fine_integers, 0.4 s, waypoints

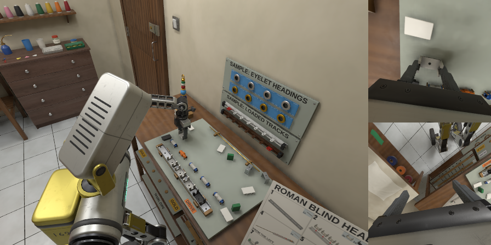R 270 -300 315, 0 0 -100, 0 100 0, 110. L 336 515 48, 0 0 -100, 39 -92 0, 55. Base. Camera 259 -367 862, 8 77 -64, 99 -11 -1
26999,-29952,31488,-1,-31414,-9,11000,33623,51474,4836,-30753,-6213,23,5533,0,0,0

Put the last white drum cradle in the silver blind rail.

27000,-29952,31489,-1,-31414,-10,11000,33104,50868,9555,-30756,-6217,17,5047,-18,5,2
